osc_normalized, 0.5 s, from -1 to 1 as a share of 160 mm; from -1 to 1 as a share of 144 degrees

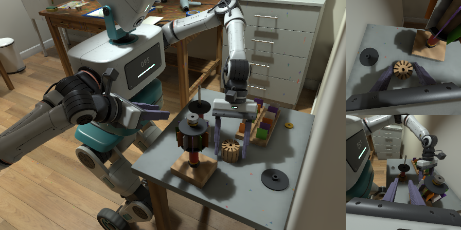R 306 -158 184, 21 81 -54, 97 -25 0, 36. L 499 -70 27, 12 -40 -91, -95 -30 1, 74. Base. Camera 686 -653 652, -44 65 -61, 86 51 -7

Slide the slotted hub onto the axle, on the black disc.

[0.000, 0.000, 0.000, 0.000, 0.000, 0.000, 0.44, -0.001, -0.001, -0.003, 0.000, 0.000, 0.002, 0.47, 0.000, 0.000, 0.000]
